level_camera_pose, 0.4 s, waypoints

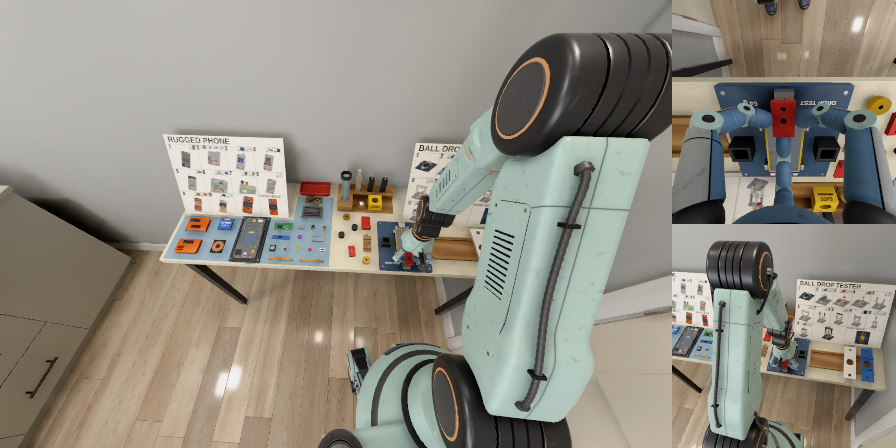R 243 694 322, 0 100 -2, -84 1 55, 25, tips 0 -22 133, 19 10 132, -16 8 132. Base. Camera 744, 0 84 55, 100 0 0
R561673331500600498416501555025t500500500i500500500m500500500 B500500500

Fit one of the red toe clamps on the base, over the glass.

R561678331500600496417502556010t500504498i496496497m501499499
